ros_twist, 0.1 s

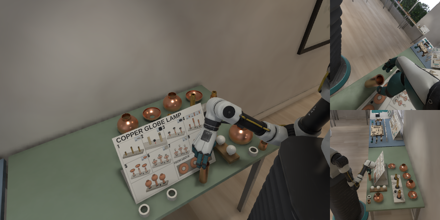R 357 -164 148, 0 0 -100, 35 94 0, 52, tips 15 13 125, 24 80 126, 6 81 125, -10 40 66, -21 39 59. Base. Camera 377 382 857, 19 -75 -64, -98 -21 -5

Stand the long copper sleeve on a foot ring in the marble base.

twist: {linear: {x: -0.003, y: -0.005, z: 0.000}, angular: {x: 0.00, y: 0.00, z: 0.00}}
gripper: {position: 0.052}
thumb: {thumb_x: 0.000, thumb_y: 0.000, thumb_z: 0.000}
index: {index_x: 0.000, index_y: 0.000, index_z: 0.000}
middle: {middle_x: 0.000, middle_y: 0.000, middle_z: 0.000}
ring: {ring_x: 0.000, ring_y: 0.000, ring_z: 0.000}
little: {little_x: 0.000, little_y: 0.000, little_z: 0.000}
cmd_vel: {linear: {x: 0.000, y: 0.000}, angular: {z: 0.00}}
